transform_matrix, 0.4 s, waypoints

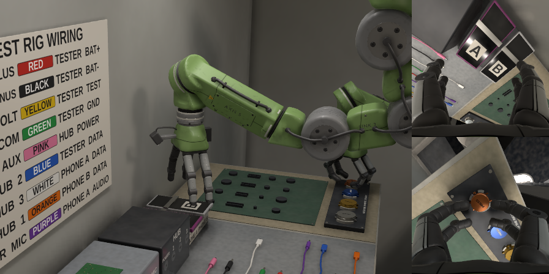R 290 -167 828, -2 -13 -99, -99 14 0, 32, tips 18 -24 131, 18 24 131, -18 24 130, -18 -23 130. L 434 357 932, 1 0 -100, 88 -48 1, 126, tips 18 74 147, 18 -74 147, -18 -74 147, -18 74 147. Base. Camera -363 1279 1412, 61 -74 -29, -77 -64 2
right matrix: -0.137 -0.990 -0.023 0.290 -0.981 0.139 -0.135 -0.167 0.137 0.004 -0.991 0.828; gripper: 0.032; thumb: 0.018 -0.024 0.131; index: 0.018 0.024 0.131; middle: -0.018 0.024 0.130; ring: -0.018 -0.023 0.130
left matrix: 0.480 0.877 0.007 0.434 0.878 -0.480 -0.004 0.357 0.000 0.008 -1.000 0.932; gripper: 0.126; thumb: 0.018 0.074 0.147; index: 0.018 -0.074 0.147; middle: -0.018 -0.074 0.147; ring: -0.018 0.074 0.147
base: 0.000 0.000 0.000

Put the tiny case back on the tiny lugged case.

right matrix: -0.138 -0.990 0.003 0.290 -0.990 0.138 -0.004 -0.166 0.003 -0.004 -1.000 0.830; gripper: 0.017; thumb: 0.018 -0.018 0.131; index: 0.018 0.014 0.130; middle: -0.018 0.015 0.130; ring: -0.018 -0.015 0.130
left matrix: 0.489 0.872 -0.002 0.434 0.872 -0.489 -0.001 0.357 -0.002 -0.001 -1.000 0.932
